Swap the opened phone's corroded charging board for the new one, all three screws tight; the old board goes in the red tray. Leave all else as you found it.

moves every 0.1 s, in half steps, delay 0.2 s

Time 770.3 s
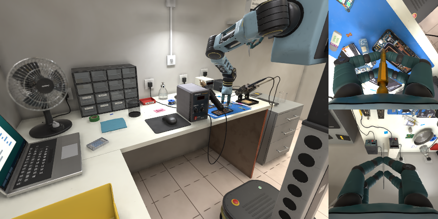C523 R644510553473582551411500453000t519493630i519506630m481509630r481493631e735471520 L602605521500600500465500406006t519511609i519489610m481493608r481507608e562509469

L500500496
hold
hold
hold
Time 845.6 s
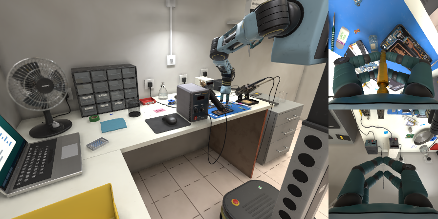C523 R644510553473582551412500453000t519493630i519506630m481509630r481493631e735471520 L602605527500600500465500406004t519510609i519489609m481495607r481506607e567511470

L498502496t500497498i500506496m500504498r500496498
L498502496500498500500t500499500i500501500m500501500r500499500
L498502496500496500500t500502500i500498500m500498500r500502500
L498502494500488500500t500504500i500496500m500496500r500504500
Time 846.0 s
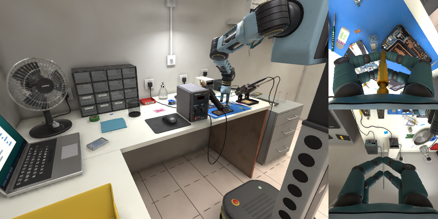C523 R644510553473582551411500453000t519493630i519506630m481509630r481493631e735471520 L602605527500600500465500406005t519510609i519489609m481495607r481506607e567511470

L497504488500454500500t500504499i500496499m500495499r500505499
L497502482500414500500m500497499r500503499
L500502476500382500500t500501500i500499500m500495500r500504500
L502502474500366500500m500496501r500503501
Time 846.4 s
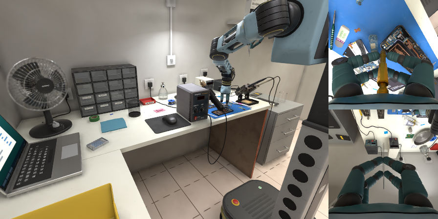C523 R644510553473582551411500453000t519493630i519506630m481509630r481493631e735471520 L602606526500600500477500403012t519514609i519486609m481491608r481510607e566511470

L506502474500358500500
L510502475500356500500m500498501r500502501
L517502479500356500500
L519502483500358500500r500501501
